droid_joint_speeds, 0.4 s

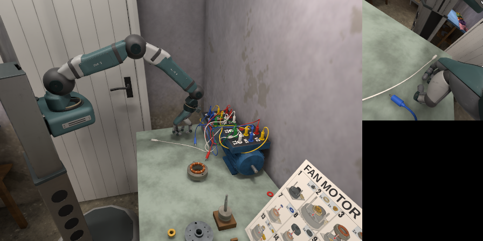R joints 27 64 73 68 -163, 509 -254 41, 8 -23 -97, -74 63 -22, 8, tips 18 31 106, 18 64 108, 7 43 74. Torso joints 754. Base. Camera -112 -967 657, 56 67 -49, 75 -66 -3

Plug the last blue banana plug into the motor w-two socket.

[0.01, 0.41, -0.81, 0.40, -0.01, 0.92, 0.000, 0.000, 0.000, 0.000, 0.000, 0.000, 0.000, 0.000, 0.000, 0.000, 0.000, 0.000, 0.000]
